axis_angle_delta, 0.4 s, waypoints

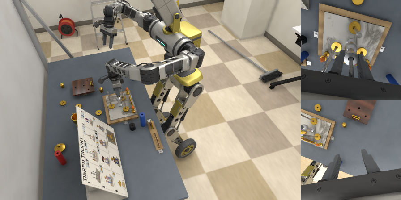R 335 -288 292, 28 9 -95, 30 -95 0, 50. L 423 -11 135, 0 0 -100, -27 -96 0, 29. Base. Camera 735 944 1106, -34 -60 -73, -85 52 -4

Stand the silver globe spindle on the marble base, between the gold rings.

right position: 0.0 0.0 0.0; rotation: -0.32 -0.46 -0.83 0.1
left position: 0.0 0.0 0.0; rotation: -0.22 -0.33 -0.92 0.1; gripper: 4.2
base: 0.0 0.0 0.0
